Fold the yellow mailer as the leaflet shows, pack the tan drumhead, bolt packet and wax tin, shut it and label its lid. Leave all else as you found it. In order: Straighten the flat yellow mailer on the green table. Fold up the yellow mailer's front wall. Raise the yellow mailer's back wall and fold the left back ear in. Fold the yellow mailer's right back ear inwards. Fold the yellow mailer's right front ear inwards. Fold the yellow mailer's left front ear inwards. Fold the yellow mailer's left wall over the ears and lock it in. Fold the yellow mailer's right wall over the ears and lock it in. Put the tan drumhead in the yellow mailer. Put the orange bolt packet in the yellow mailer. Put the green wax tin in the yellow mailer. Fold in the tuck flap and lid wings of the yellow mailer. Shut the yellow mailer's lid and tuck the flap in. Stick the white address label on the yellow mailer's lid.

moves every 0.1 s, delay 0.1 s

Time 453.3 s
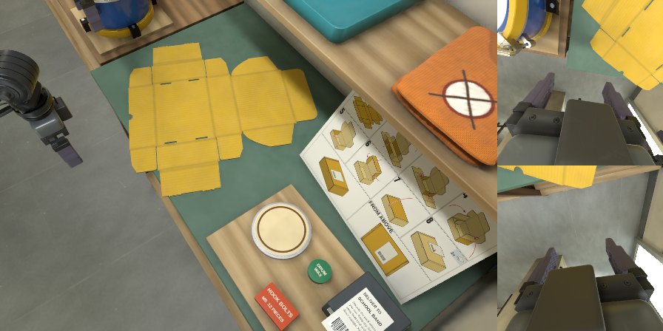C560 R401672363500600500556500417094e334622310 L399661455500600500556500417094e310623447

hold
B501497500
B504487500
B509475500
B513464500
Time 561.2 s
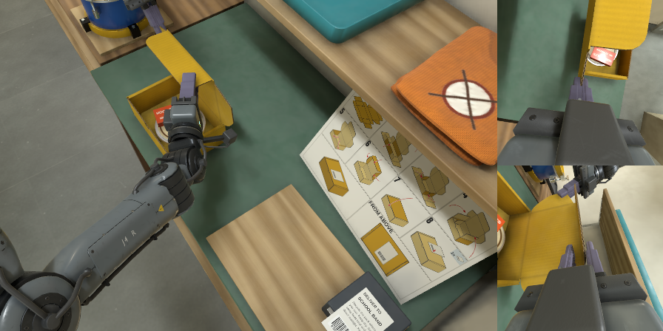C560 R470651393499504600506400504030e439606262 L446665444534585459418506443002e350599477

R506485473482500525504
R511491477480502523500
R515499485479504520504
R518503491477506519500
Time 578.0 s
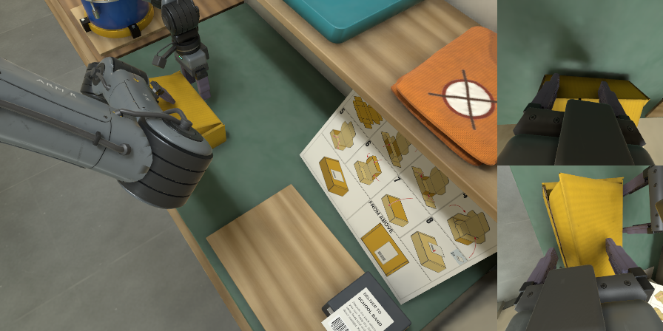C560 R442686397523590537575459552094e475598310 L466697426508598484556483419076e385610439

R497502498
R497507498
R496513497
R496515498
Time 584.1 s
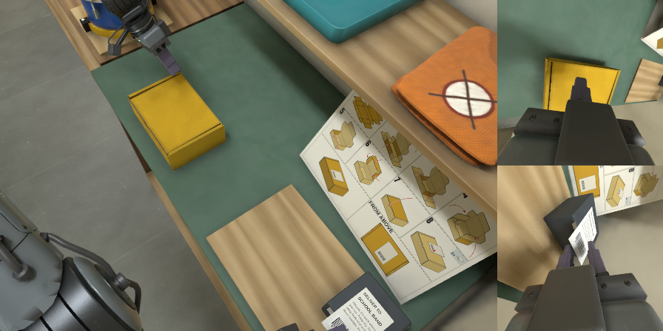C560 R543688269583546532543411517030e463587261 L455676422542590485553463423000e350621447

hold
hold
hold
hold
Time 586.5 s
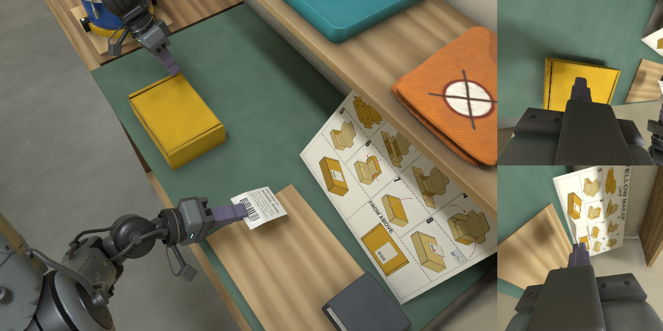C560 R496672330588532535530405511000e451598261 L455675422542590485553463423000e350621447

R469500542501500497500e463535514
R469501542501500497500e458533517
R469503542502499497500e455531519
R468503541502499497500e452529521
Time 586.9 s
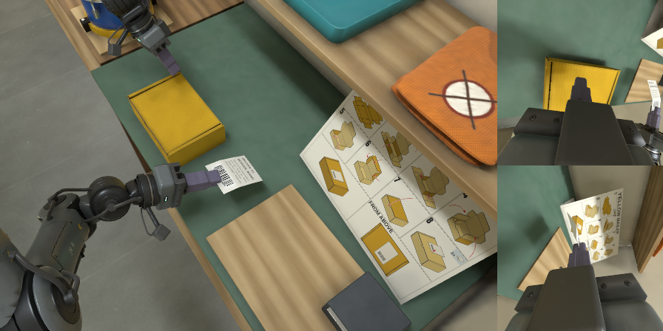C560 R482672349589527535525404510000e433613269 L455675422542590485553463423000e350621447

R468503540501500497500e450526525
R468503540501500497500e449521528
R468504541501499497500e448517531
R468504541501499497500e448513534
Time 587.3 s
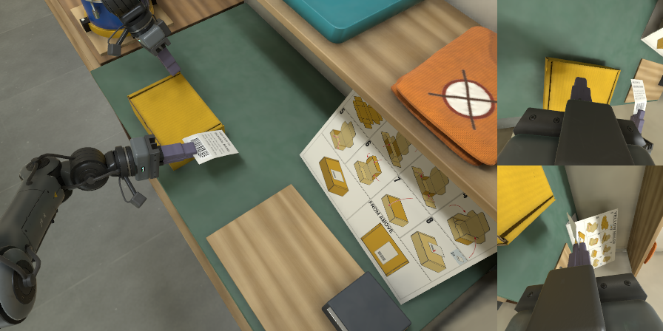C560 R468674367591522536521403508000e410623281 L455676422542590485553463423000e350621447

R468504541501500497500e450508537
R468504541501500497500e453504540
R468503541502499498500e464502541
R470503538502499498500
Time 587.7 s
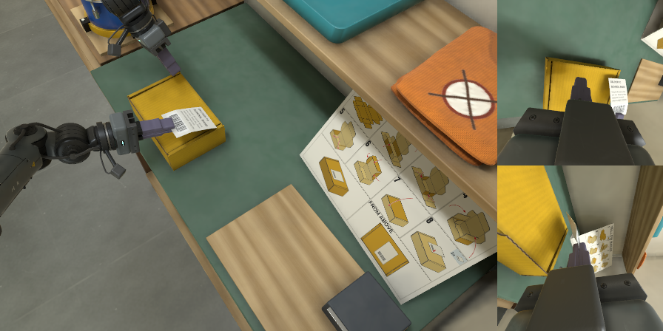C560 R454675385592517536516402507000e390625299 L455676422541590485553463423000e350621447

R482502523
hold
R501500499
hold
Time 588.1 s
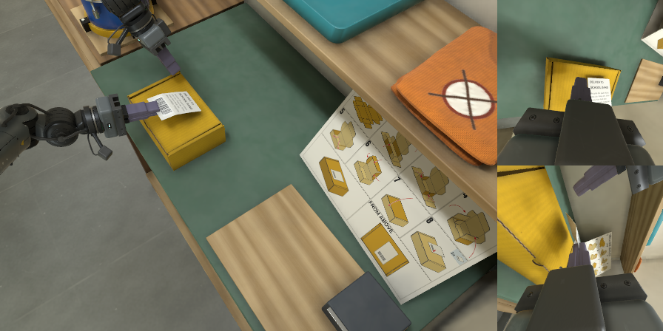C560 R447676393592516537515401505000e387625306 L455676422542590485553463423000e350621447

hold
R500508500 L512503482
R501515499 L525507464
R503517498499500500500 L529509460500500499500
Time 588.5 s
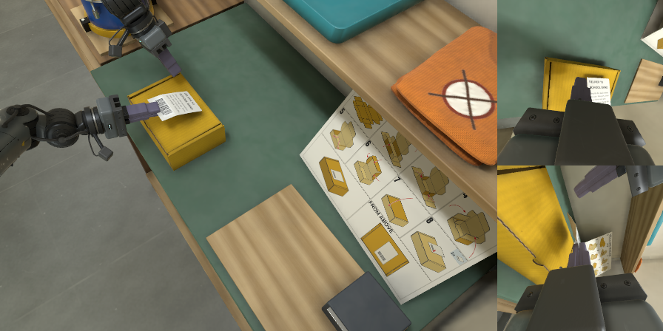C560 R447679393591516537515401505000e387625307 L460677414541590485553463423000e355622443

R502517499 L524512467
R498515501 L513520482
R498512500500500500500 L504526494
R499508500 L499523501
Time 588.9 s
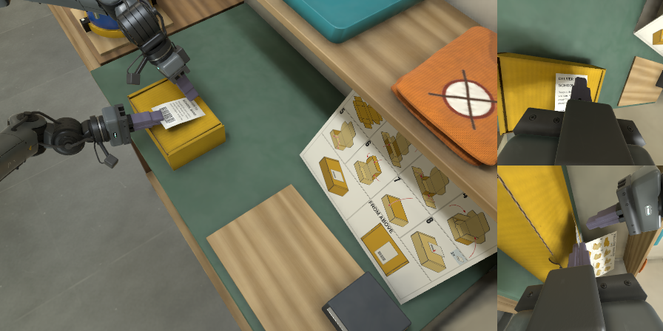C560 R447685393591516537515401506000e387625312 L467684405542590485552463423000e361622439

R500505500 L499516501
L500508500
hold
hold
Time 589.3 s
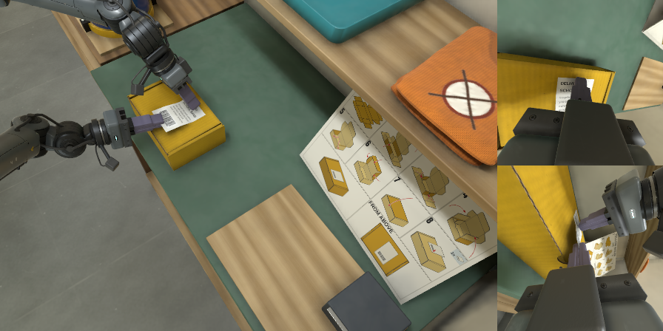C560 R447687393591516537514401506000e386625313 L467689405542589485552462423000e361622439

hold
hold
R501500499
hold
hold
R501500499500500500513
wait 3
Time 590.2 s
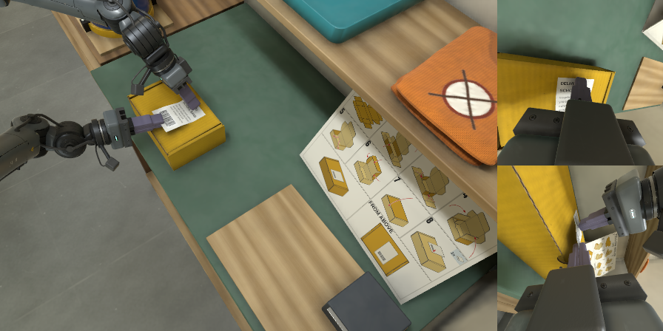C560 R447687393591516537514401506010e387625313 L467689405542589485552462423000e361622439

hold
hold
R496500496
R487500490
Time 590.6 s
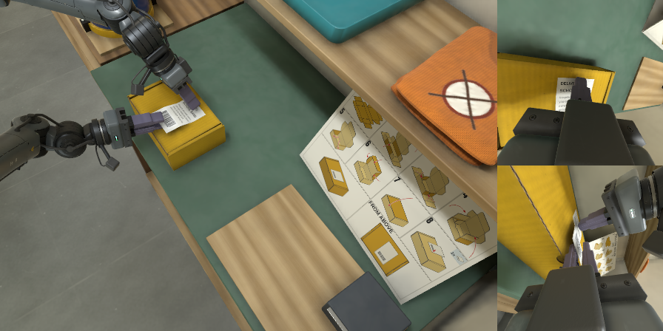C560 R447687393591516537514401506013e386625312 L467689405542589485552462423000e361622439

R481500485
R481500483500500500503
R490494478500500500520
R502487468
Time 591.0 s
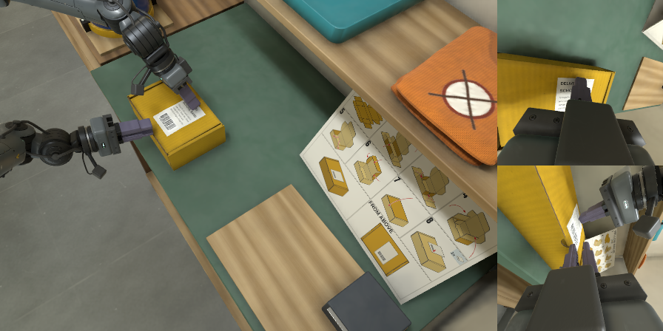C560 R440685383591516537515401506017e383624305 L467689405542589485552462423000e361622439

R510482461500500500538
R512480461
R512480461500500500531
R513480461e507486457
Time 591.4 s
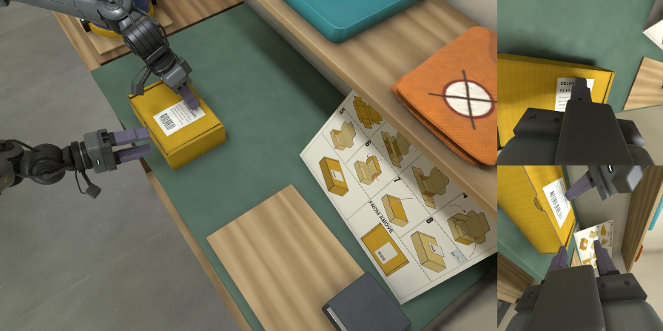C560 R445677368591516537515401507066e387620284 L467689405542589485552462423000e361622439

R510485470e501487469
R504493486e498494487
L499503500
hold
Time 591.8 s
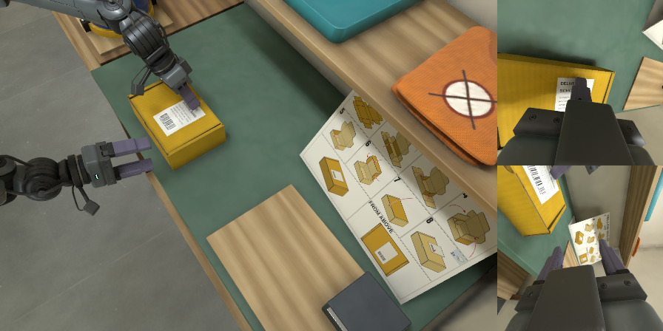C560 R447673360591516537515401507070e387617275 L467689405542589485552462423000e361622439

hold
hold
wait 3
L496496498
L492489495
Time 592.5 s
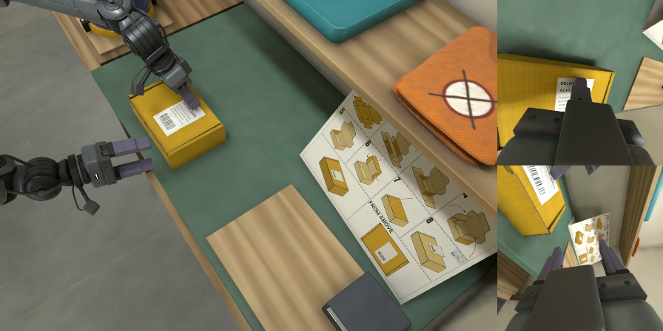C560 R448673360591516537515401506070e387617275 L467689405542589485552462423000e361622439

R499501499 L485493490e488502502
L481501487e485502502
L486508490e489502501
L494510496e496501501
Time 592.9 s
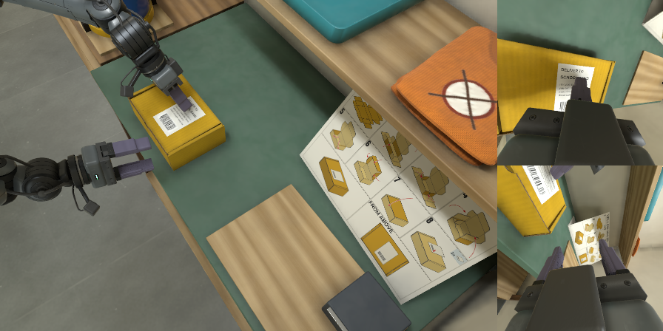C560 R447674359591516537515401506070e387617275 L460688401542589485552463423000e355623439

L496499498
L493489495
L484493489
L479501485
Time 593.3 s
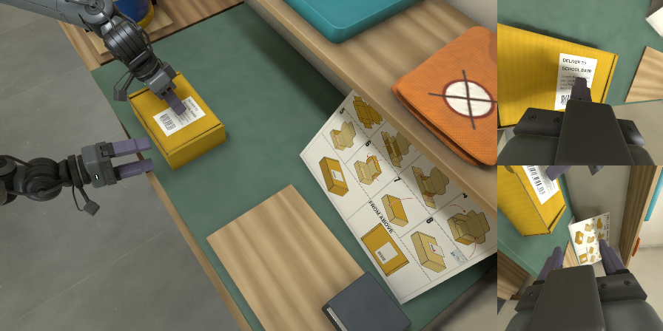C560 R447674360591516537515401506070e387617275 L456686398542589485552462423000e352624439

L484509489
L495508496
L501487501
L502465504500500499534e498500499
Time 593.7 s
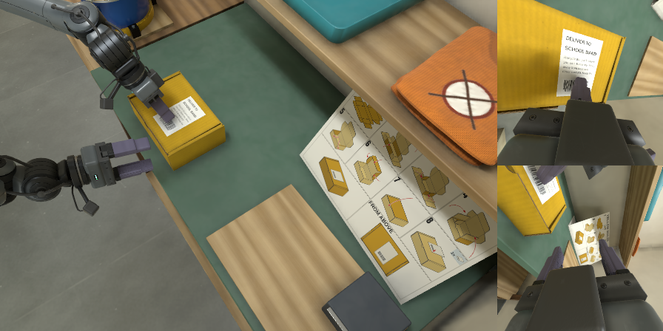C560 R447674359591516537515401506070e387617275 L452686395542589485552462423000e348624439

L504459511504500495500e496497510
L507461518508499490540e495492523
L509462522509499488540e496487532
L509465521508499488540
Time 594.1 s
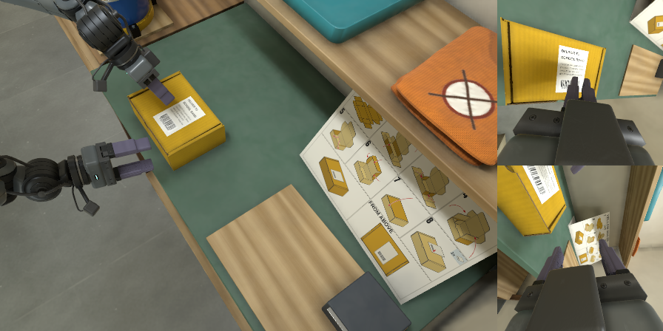C560 R447674359591516537515401506070e387617275 L454670401552585492549463421025e347621448

L506479514505499492538
R500500500
L500500499
hold
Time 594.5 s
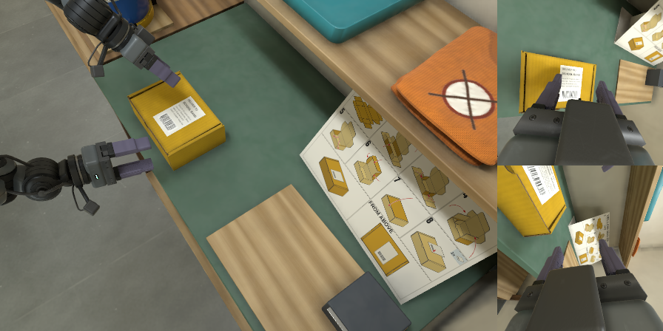C560 R447674360591516537515401506070e387617275 L456663406559580498546464419070e346618453

hold
hold
hold
hold
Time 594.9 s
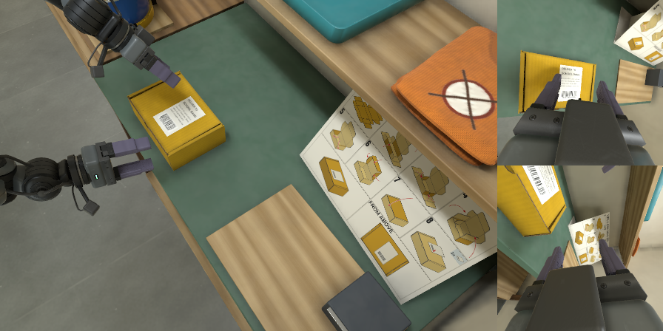C560 R447674360591516537515401506070e387617275 L456663406559580498546464419070e346618453

hold
hold
hold
hold
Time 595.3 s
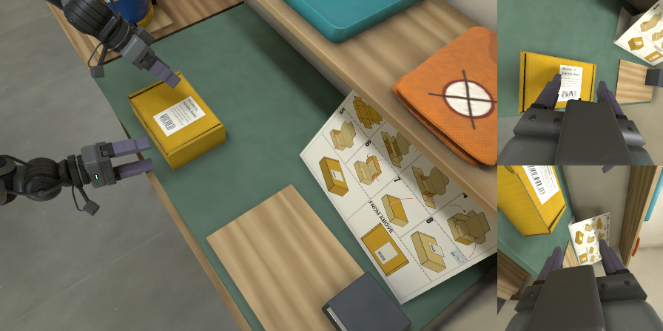C560 R447674360591516537515401506070e387617275 L456663406559580498546464419070e346618453

done
